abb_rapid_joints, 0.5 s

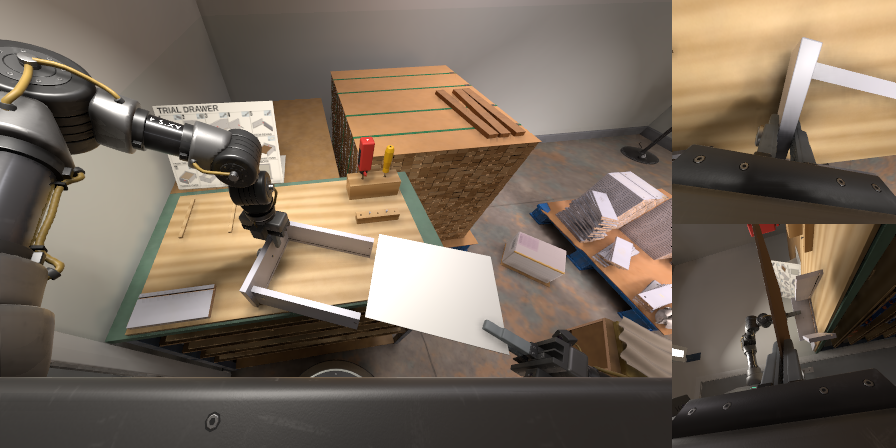R joints -22 89 -72 133 48 38 120, 233 -298 1044, 59 81 0, 0 0 -100, 3. L joints 104 21 -125 111 -58 3 -18, 479 179 976, 0 0 -100, -25 -97 0, 16. Torso joints 825. Base. Head 0 52. Camera 125 -1 1514, 61 0 -79, 0 -100 0
T_ROB_R: MoveAbsJ [-21.9,89.3,-71.9,132.9,48.2,37.8,119.6], vmax, fine, tool0;
T_ROB_R: g_MoveTo 2.5;
T_ROB_L: MoveAbsJ [104.3,21.3,-124.7,110.7,-57.9,2.6,-18.4], vmax, fine, tool0;
T_ROB_L: g_MoveTo 15.7;
Set_torso [824.9];
Set_base [0.0,0.0,0.0];
Set_head [0.0,52.1];

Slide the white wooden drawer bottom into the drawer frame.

T_ROB_R: MoveAbsJ [-21.9,89.1,-71.9,132.8,48.2,38.1,119.6], vmax, fine, tool0;
T_ROB_R: g_MoveTo 0.0;
T_ROB_L: MoveAbsJ [104.7,23.7,-125.5,111.8,-57.8,2.1,-21.9], vmax, fine, tool0;
T_ROB_L: g_MoveTo 0.0;
